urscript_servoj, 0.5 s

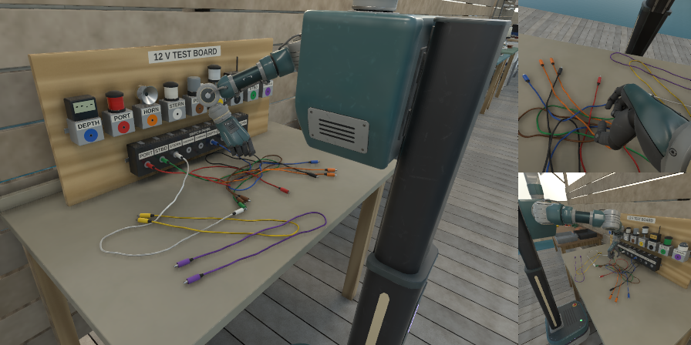R joints 82 32 -109 78 -80 97 70, 483 -208 107, 10 -46 -88, -95 21 -22, 14, tips 18 26 106, 17 67 107, 7 44 74, -10 40 66, -21 39 60. Torso joints 760. Base. Camera -170 574 557, 53 -71 -46, -78 -62 5
servoj([1.4270, 0.5573, -1.9055, 1.3663, -1.4049, 1.6868, 1.2135])
rq_move(217)
set_thumb([0.018, 0.026, 0.106])
set_index([0.017, 0.067, 0.107])
set_middle([0.007, 0.044, 0.074])
set_ring([-0.010, 0.040, 0.066])
set_little([-0.021, 0.039, 0.060])
set_torso([0.760])
set_base([0.000, 0.000, 0.0000])

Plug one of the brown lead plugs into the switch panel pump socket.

servoj([1.3112, 0.5414, -1.7943, 1.2077, -1.1722, 1.5965, 1.5271])
set_middle([0.007, 0.044, 0.073])
set_ring([-0.010, 0.041, 0.066])
set_base([0.000, 0.000, -0.0005])
